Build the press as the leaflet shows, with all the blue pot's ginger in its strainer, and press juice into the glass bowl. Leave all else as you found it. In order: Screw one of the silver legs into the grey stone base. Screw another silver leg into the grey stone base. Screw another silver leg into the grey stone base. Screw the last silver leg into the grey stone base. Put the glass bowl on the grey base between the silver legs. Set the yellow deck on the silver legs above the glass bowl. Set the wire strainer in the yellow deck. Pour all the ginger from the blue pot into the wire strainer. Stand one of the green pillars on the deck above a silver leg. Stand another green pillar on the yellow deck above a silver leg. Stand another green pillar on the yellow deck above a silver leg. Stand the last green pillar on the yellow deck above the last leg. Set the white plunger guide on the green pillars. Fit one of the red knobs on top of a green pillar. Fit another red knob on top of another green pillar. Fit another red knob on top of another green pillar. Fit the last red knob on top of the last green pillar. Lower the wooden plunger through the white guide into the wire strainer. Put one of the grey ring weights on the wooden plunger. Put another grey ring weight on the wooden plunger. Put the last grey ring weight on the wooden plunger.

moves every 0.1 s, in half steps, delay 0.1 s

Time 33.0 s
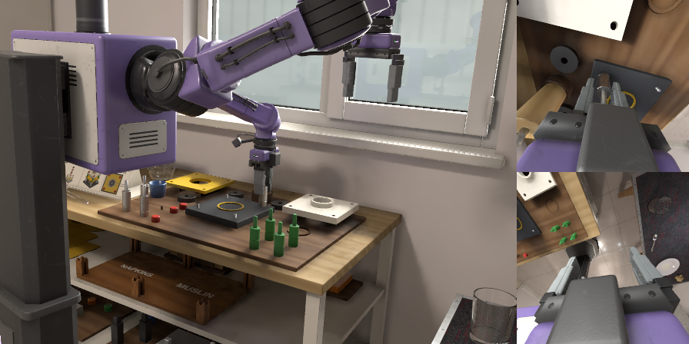C514 R563527525500600500575500434094e530489450 L512609624500600499469500405033e436524605

L500500500500350500500
L498500499500350500500
L499498497500350500500
L499500497500350500500
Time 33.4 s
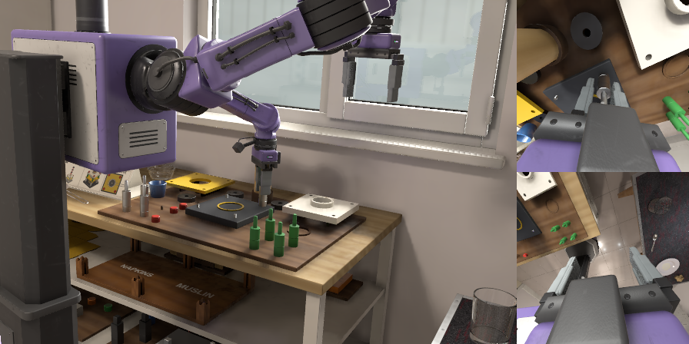C514 R563528525500600500575500434094e530489450 L512609624501600500552500414033e437521604

L500500500500352500500e508490491
L500500500500352500500
L500500500500350500500
L500498500500350500500
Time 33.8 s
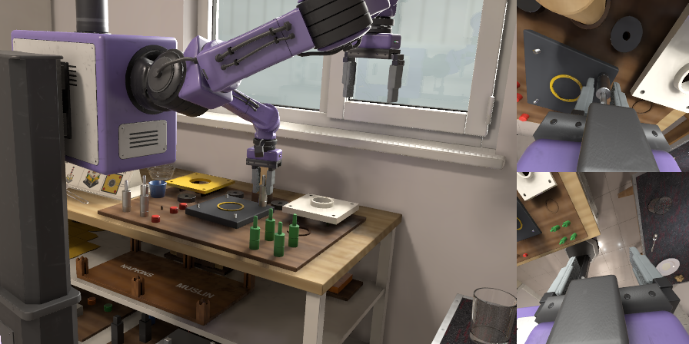C514 R563528525500600500575500434094e530490450 L512610624501600501599499483033e438519602

L501500498500350500500
L502498501500350500500e508496486
L502498501500350500500
L501498503500358500500
